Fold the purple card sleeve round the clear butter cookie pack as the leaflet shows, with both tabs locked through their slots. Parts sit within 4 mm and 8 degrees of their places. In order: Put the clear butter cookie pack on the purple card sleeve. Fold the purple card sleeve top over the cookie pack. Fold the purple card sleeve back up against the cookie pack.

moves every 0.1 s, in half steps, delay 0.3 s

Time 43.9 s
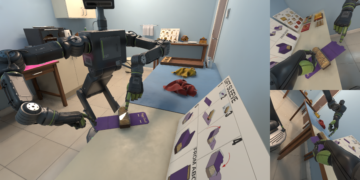C527 R436613367532595501574474562000t533578594i529610621m505540564r490537559l478537555e361538397 L490597404479598507498493600000t532422594i529390622m506460564r490462559l478462555e547541486

R502508504 Li500499499
Li499499499
Li499500500
Li499501500
Li499502501
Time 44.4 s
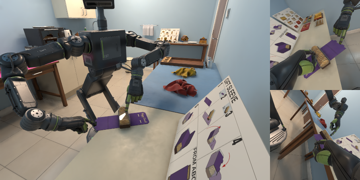C527 R437619367532595501574474562000t533578594i529610621m505540564r490537559l478537555e364541396 L490600404479598505497494600000t532422594i530389621m506460564r490462559l478462555e547543486

R501496502
R509498504501500493500 L500506504
R517496507502502487500 Li498503501
R517482507501502490500
R516462505
R518448504499500503500 L502506504i498504502
R522442506499500507500
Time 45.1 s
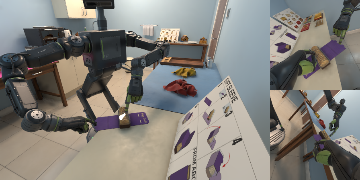C527 R439619367537593502573470561000t533578594i529610621m505540564r490537559l478537555e364542396 L490600404479598505498494600000t532422594i529388621m506460564r490462559l478462555e547543486

R524444507500500509500i499501500 L505510504503500510500
R529448507499500507500 L506512506501500518500
R534452509501500502500 L507514505501500522500i499504501
R539458509504498498500i499501499e512494489 L506514503499500523500
R543468508507498492500 L505514504499500523500
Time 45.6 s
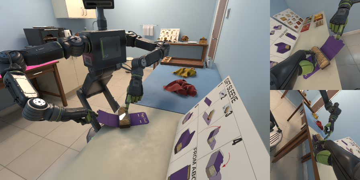C527 R444606368535594502574472561000t533578594i529609622m505540564r490537559l478537555e362539396 L490600404476597504498495600000t532422594i528389621m506460564r490462559l478462555e547544487

R548474508509498486500i499502499 L505512504501500522500i498505502
R550484512508498485500 L505512504501500522500
R552488513508498485500 L503510505499500523500i497505502
R550492512506498490500 L503510505499500523500
R547494511503500494500i500501500 L503508505500500521500
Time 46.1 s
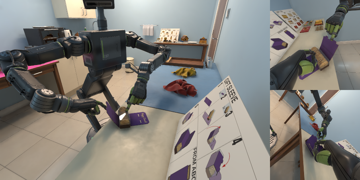C527 R455596370539592506571466561000t533578594i528609621m505540564r490537559l478537555e366539394 L490601403455589500499499600000t532422594i530389621m506460564r490462559l478462555e550552494

R540498510503500496500 L503504505502500512500i497505502
R532506508i501501500 L500500504503500505500
R524512507 Li497505502
R523514508
R520516507 L498502505
